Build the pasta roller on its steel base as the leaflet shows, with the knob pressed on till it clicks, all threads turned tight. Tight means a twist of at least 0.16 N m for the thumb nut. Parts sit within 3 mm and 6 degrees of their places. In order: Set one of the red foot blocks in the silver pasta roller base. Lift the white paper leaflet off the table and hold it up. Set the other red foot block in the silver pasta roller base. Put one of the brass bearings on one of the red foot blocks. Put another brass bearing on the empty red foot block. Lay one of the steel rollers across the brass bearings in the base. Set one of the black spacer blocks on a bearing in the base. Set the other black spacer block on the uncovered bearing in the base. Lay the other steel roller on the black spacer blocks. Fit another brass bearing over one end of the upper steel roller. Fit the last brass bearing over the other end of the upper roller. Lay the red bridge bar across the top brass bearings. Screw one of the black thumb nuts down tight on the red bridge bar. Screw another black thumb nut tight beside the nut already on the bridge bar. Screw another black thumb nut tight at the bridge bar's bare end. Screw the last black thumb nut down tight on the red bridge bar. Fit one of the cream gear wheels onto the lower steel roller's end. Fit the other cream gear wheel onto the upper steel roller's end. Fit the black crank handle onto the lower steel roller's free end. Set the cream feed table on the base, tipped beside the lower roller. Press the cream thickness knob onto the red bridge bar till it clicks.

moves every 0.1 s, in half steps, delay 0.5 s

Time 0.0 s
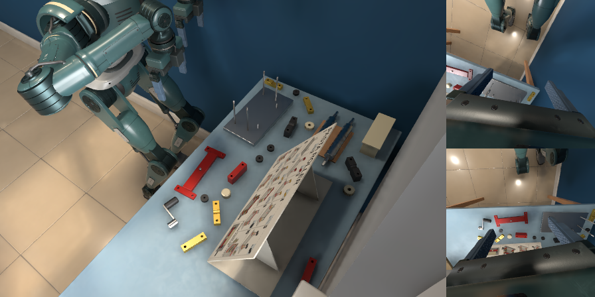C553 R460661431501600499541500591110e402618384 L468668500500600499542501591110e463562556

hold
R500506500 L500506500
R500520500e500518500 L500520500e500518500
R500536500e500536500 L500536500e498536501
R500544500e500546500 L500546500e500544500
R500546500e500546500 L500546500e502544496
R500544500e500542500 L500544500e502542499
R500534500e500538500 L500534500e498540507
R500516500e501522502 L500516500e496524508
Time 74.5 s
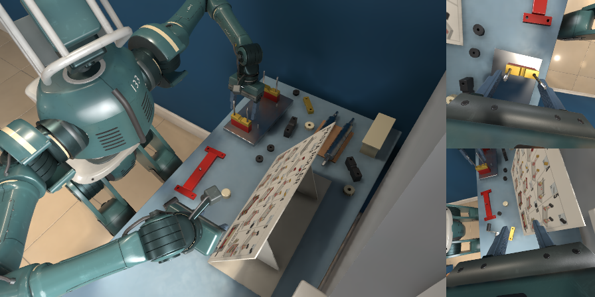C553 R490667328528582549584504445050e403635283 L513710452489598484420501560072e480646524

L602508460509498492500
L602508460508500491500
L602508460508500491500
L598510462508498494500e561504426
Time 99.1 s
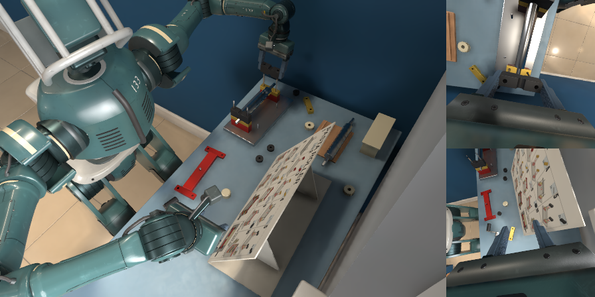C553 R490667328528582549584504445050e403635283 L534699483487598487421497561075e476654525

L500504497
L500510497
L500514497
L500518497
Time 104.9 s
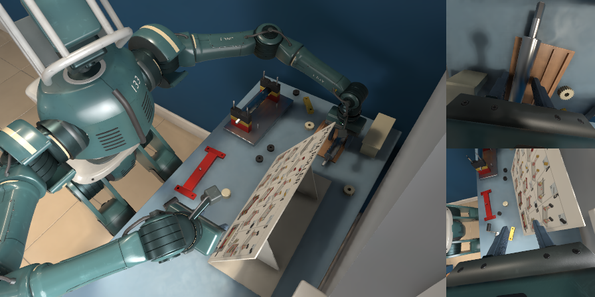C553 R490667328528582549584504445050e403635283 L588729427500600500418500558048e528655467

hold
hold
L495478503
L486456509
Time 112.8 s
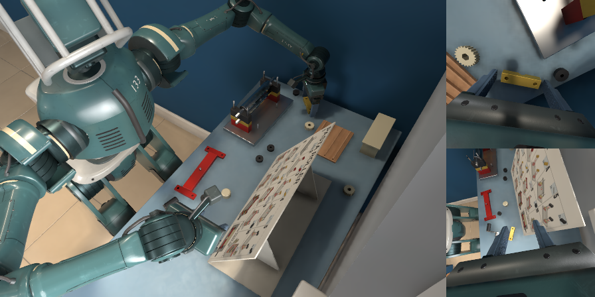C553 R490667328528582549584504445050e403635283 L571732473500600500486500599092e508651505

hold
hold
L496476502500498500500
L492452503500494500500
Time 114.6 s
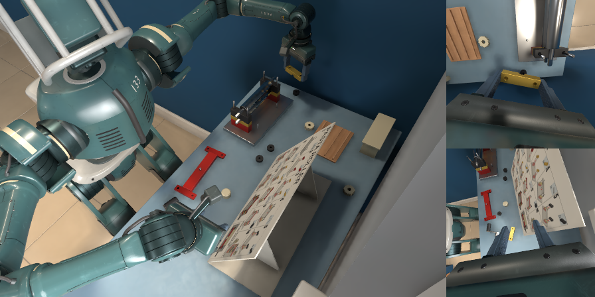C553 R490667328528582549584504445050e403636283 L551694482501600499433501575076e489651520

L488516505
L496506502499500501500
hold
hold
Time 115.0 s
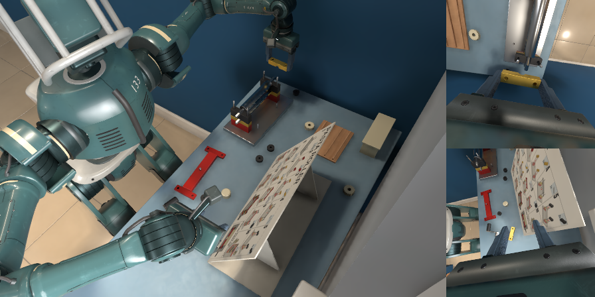C553 R490667328528582549584504445050e403636283 L538694487501600499421501561076e476655525

hold
L495502488504500501500
L487504478507500501500
L488508481507502501500
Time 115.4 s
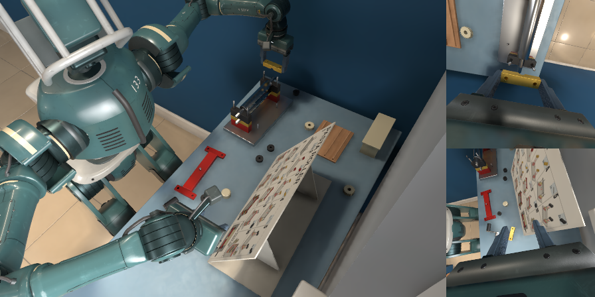C553 R490667328528582549584504445050e403636283 L537695487500600499421501561076e474656525

L494512489
L497516495
L499514499
L500510497
L501508496
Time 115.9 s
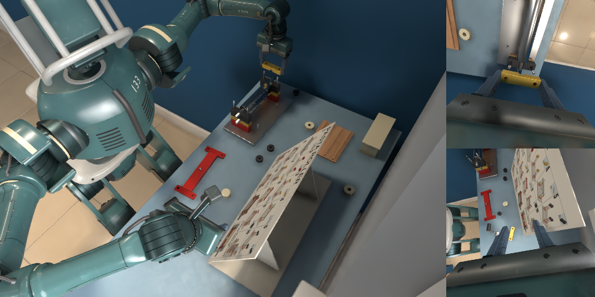C553 R490667328528582549584504445050e403636283 L535696484499600503421498561076e475655525

L501504496500500500500
hold
hold
L501504496
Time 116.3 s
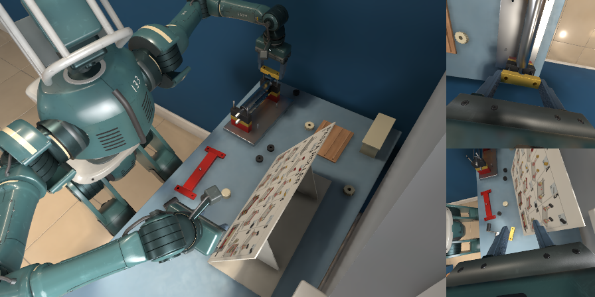C553 R490667328528582549584504445050e403636283 L535699484499600503421497561076e475654525

L501510496
L504514498
L504516498
L503520500494500498500e490508502
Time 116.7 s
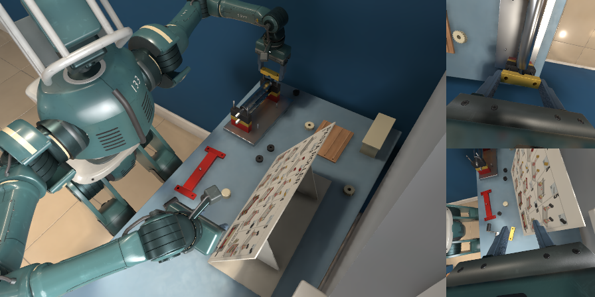C553 R490667328528582549584504445050e403636283 L535700484499600504421497561076e475654525

L501522499490500496500e485514502
L501520499491500498500
L500516500
hold
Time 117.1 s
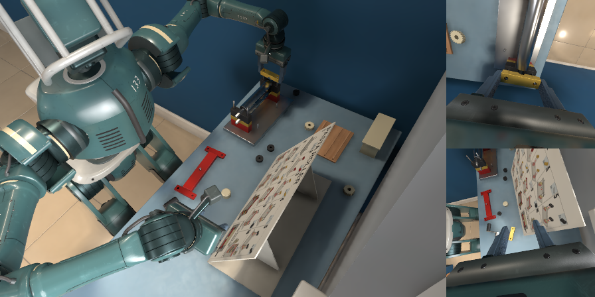C553 R490667328528582549584504445050e403636283 L535703484498600503421497561076e475654525

L501502499
hold
hold
L500502500500500500511
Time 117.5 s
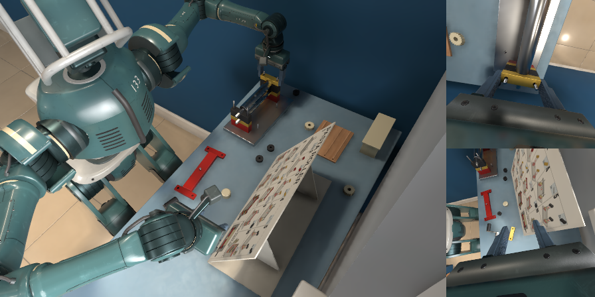C553 R490667328528582549584504445050e403636283 L535708484500600498421501561076e472656526

hold
hold
hold
L500496500
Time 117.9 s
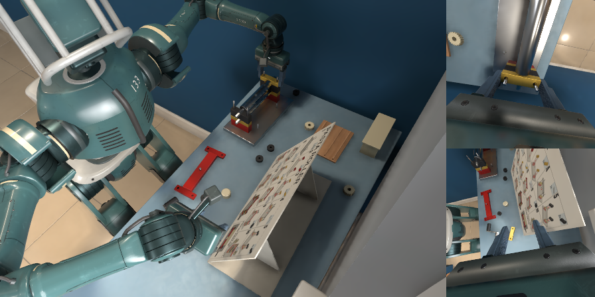C553 R490667328528582549584504445050e403636283 L535708484500600499421500561076e473656526

L501474499
L499448492500498500500
L493440459499486499500
L490446424496470499500
L487460403494458498500e550496483
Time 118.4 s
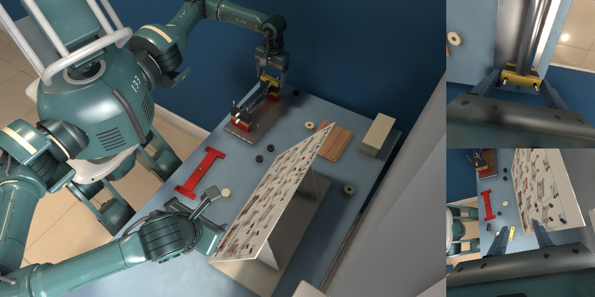C553 R490667328528582549584504445050e403636283 L535708484500600499421500561087e473656526

L485474393493452496500
L485484390491446498500
L486492389490442499500
L486502389487440499500
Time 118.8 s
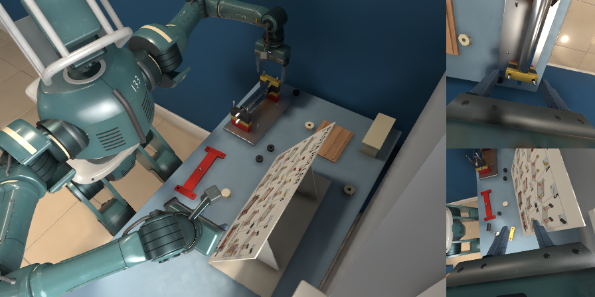C553 R490667328528582549584504445050e403636283 L534698477500600498416502555087e477654525

L485512390487440499500
L485522390489442501500
L486530392487444502500
L487534397487450502500
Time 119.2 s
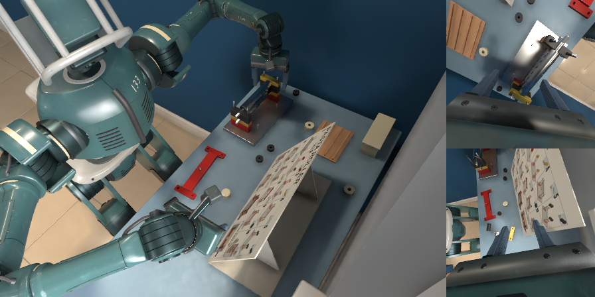C553 R490667328528583549584504445050e403636283 L531692454504600493402505520087e491651519

L487534403487456502500
L490530421490466502500e547490441
L494522444494478500500e534488453
L498510469496490499500
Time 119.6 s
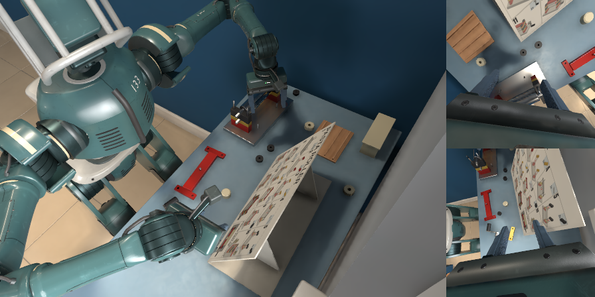C553 R490667328528583549584504445050e403636283 L527696427509599487404504471087e507646507

hold
hold
hold
hold
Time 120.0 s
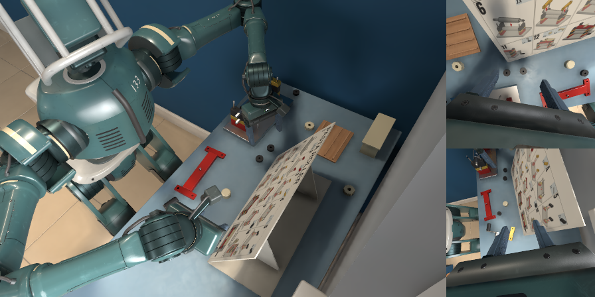C553 R490667328528583549584504445050e403636283 L525703409511598483415501447087e518644493

hold
B499498500
B497493500
B493486500
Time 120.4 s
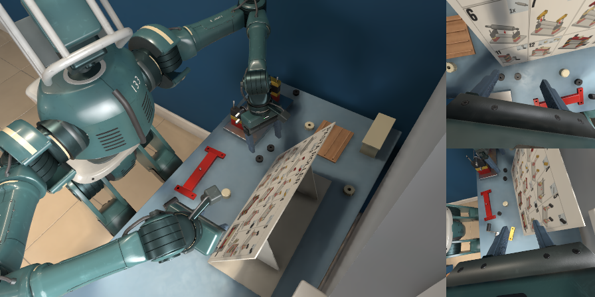C553 R490667328528582549584504445050e403636283 L525703408511598482416500447087e518644492

B489479500
B485473500
B483470500
B483468500
B483468500
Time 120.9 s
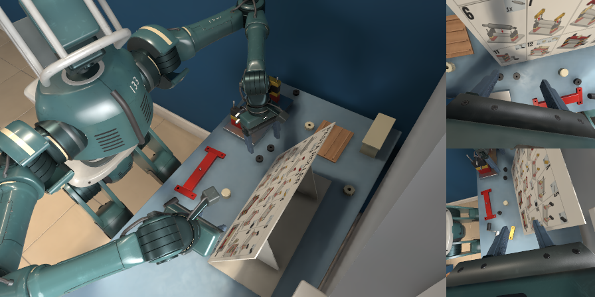C553 R488667326528583549584504445050e400636282 L522703406511598482415500447087e515644491

B484469500
B485472500
B488477500
B491484500
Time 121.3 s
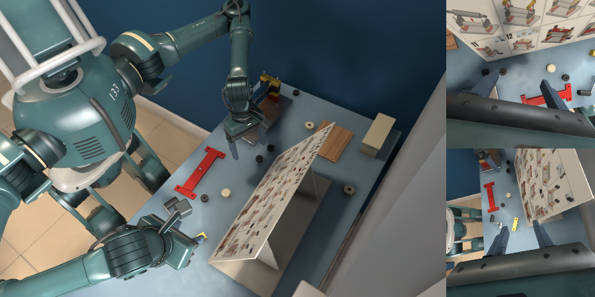C553 R474667320528582549584504445050e387636275 L509703400511598482415500447087e502644485

B495491500
hold
hold
L490506478500500500508 B500500500
